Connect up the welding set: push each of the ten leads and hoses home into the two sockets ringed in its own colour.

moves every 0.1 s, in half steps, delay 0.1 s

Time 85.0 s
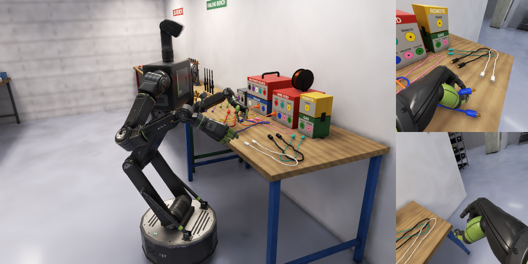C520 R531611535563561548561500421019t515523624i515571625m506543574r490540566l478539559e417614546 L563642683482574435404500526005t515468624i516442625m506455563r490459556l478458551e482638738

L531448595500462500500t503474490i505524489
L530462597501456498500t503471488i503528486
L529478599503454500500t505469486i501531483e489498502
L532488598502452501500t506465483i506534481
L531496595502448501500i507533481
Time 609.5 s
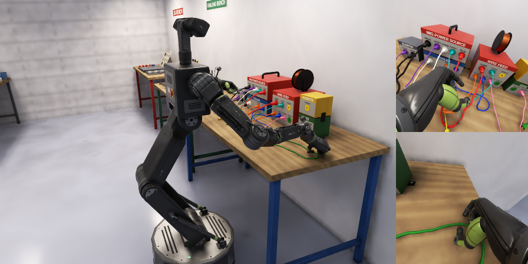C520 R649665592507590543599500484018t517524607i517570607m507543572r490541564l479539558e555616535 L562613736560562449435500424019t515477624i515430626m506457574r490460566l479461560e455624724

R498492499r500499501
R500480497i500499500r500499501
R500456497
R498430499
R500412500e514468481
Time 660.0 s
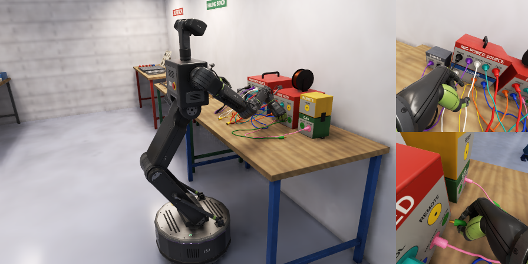C520 R634650691538587531535518408003t511535623i515560626m507545562r489543555l478542551e564614637 L555613786562562452439500421019t515477624i515430626m506457574r490460566l479461560e448624768

Rt504515495i503483494
hold
R498496496
hold
hold
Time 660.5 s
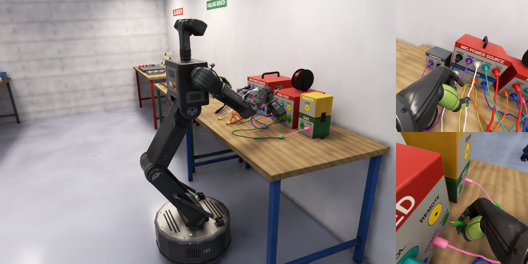C520 R634650691538587531535518408004t512533624i516558626m507545562r489543555l478542551e564614637 L555613786562562452439500421019t515477624i515430626m506457574r490460566l479461560e448624768

hold
R498498499501504498500
R500498500501506496500
R502498501502510494500
R504500501503512492500
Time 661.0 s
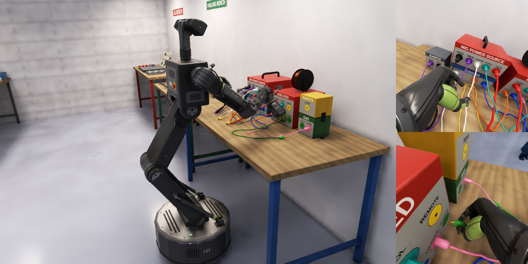C520 R634650692541586530532518407004t512533624i516558626m507545562r489543555l478542551e564614638 L555613786562562452439500421019t515477624i515430626m506457574r490460566l479461560e448624768

R506498502
R507498500
Rt504517494i502485494m500500501
hold
hold
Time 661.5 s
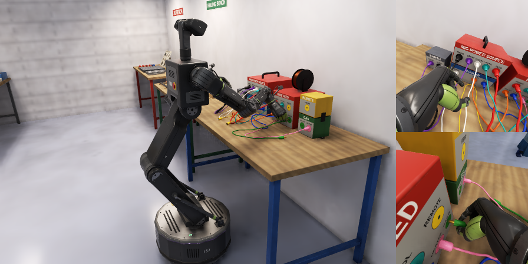C520 R636650692545584530529518406004t512533624i516559626m507545562r489543555l478542551e564613640 L555613786562562452439500421019t515477624i515430626m506457574r490460566l479461560e448624768

hold
R500498500498502506500
R502500501496502509500
R502498501
R503498500500500503500
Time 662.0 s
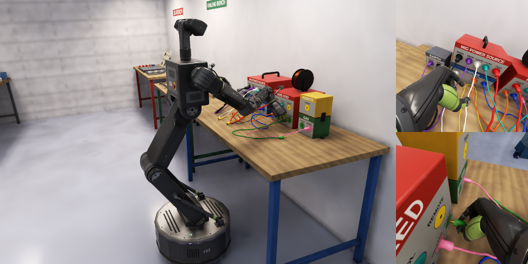C520 R636651693541587528527517405004t512534623i516559626m507545563r489543555l478542551e564612642 L555613786562562452439500421019t515477624i515430626m506457574r490460566l479461560e448624768

R504498498
R504496498
R503496500
Rt504518494i503482493
Rt505521492i504478491
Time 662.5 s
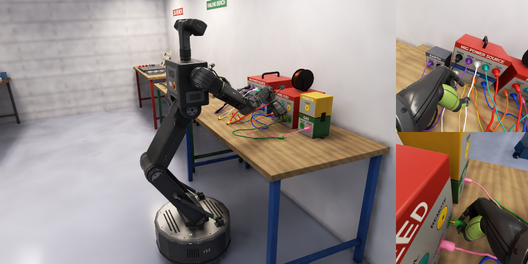C520 R637651693541587528527518405004t512534623i516559626m507545563r489543555l478542551e565610643 L555613786562562452439500421019t515477624i515430626m506457574r490460566l479461560e448624768

Rt506525490i505475489
Rt507529487i506470485
R497496498t507532485i506468483
R492496497t508533484i507466482
R492496497t507530486i506469484
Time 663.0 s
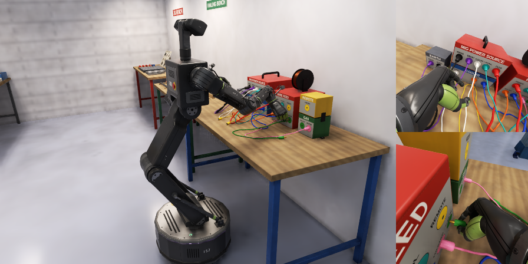C520 R637650693541587528527518405003t511535623i516559626m507545563r489543555l478542551e564611643 L555613786562562452439500421019t515477624i515430626m506457574r490460566l479461560e448624768

R494496495t506523491i503476490m500500499
Rt505515495i502484494
R498496496
hold
Rt505516495m500500501
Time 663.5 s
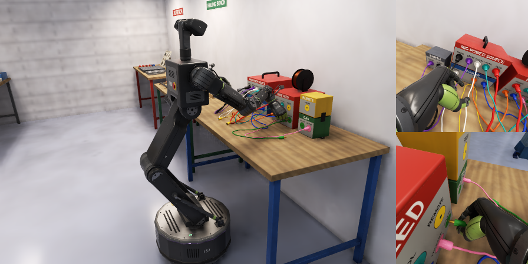C520 R636650692541587528527518405004t512534623i516559626m507545562r489543555l478542551e564612642 L555613786562562452439500421019t515477624i515430626m506457574r490460566l479461560e448624768

hold
hold
R500498500500498500500
R502498501500496500500
R503498500
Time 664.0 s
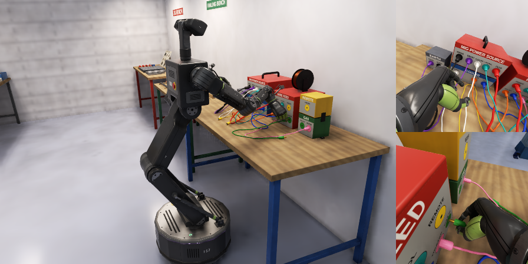C520 R636650693540587528528518406004t513533624i516559626m507545562r489543555l478542551e564611642 L555613786562562452439500421019t515477624i515430626m506457574r490460566l479461560e448624768

R504496498
R504496498
R504498501
Rt504520493i504481493
Rt505524491i504477491
